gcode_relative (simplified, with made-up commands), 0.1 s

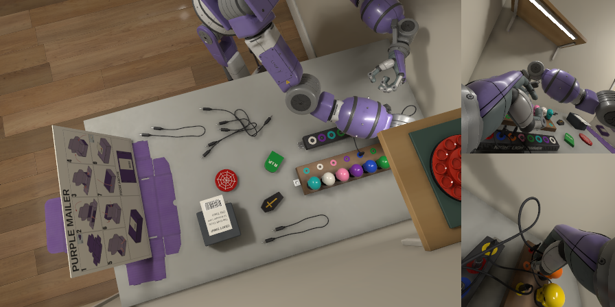R 675 -92 72, 11 -2 -99, 71 70 7, 0, tips 16 36 124, 17 55 126, 7 45 62, -10 43 56. L 476 -55 189, -36 -88 -31, -80 46 -38, 10, tips 17 -29 106, 17 -66 107, 6 -43 74, -10 -40 66. Base. Camera 349 -693 1181, -12 20 -97, 83 56 1

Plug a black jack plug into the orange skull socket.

T1 G91 G1 X1.2 Y0.1 Z-1.9 A0.8 B0.6 C0.0 S0.5
T2 G91 G1 X0.0 Y0.0 Z0.0 A0.0 B0.0 C0.0 S10.3
